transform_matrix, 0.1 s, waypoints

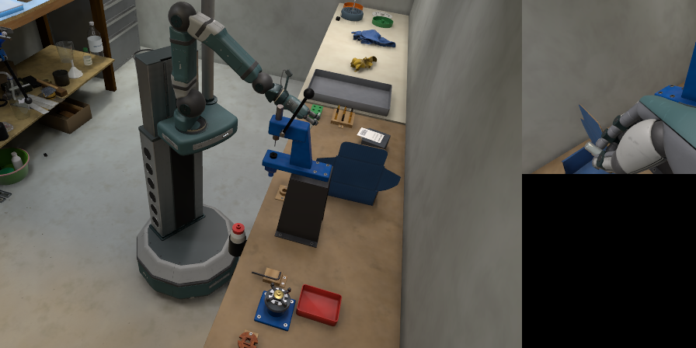R 475 269 336, 26 77 -58, 95 -32 0, 5, tips 14 36 125, 22 55 126, 4 58 126. Base. Camera 1240 -813 1169, -51 55 -66, 67 73 9
matrix: 0.182 0.948 0.262 0.475 0.548 -0.319 0.773 0.269 0.817 0.003 -0.577 0.336; gripper: 0.005; thumb: 0.014 0.036 0.125; index: 0.022 0.055 0.126; middle: 0.004 0.058 0.126
base: 0.000 0.000 0.000

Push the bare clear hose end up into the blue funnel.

matrix: 0.190 0.948 0.256 0.475 0.555 -0.319 0.768 0.269 0.810 -0.004 -0.587 0.336; gripper: 0.000; thumb: 0.017 0.060 0.116; index: 0.020 0.042 0.121; middle: 0.004 0.050 0.123
base: -0.003 0.000 0.040
